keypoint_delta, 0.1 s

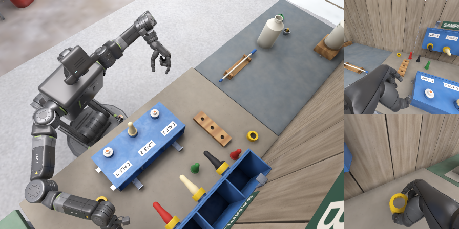R -99 1087 -73, 61 79 -4, -7 0 -100, 34, tips 15 12 124, 15 78 125, 6 44 65, -10 40 58, -21 40 53. L -19 878 683, -11 76 -64, -99 -1 17, 31, tips 15 -15 124, 15 -78 125, 6 -43 74, -10 -40 66, -21 -39 59. Base. Camera 1150, 4 89 45, 100 -4 0

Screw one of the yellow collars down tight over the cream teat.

R495459529493500507507500537t501518498i501482497m500500498r500500500l500501499 L500500500495500501504500500t500500500i500500500m500500499r500500499l500500500
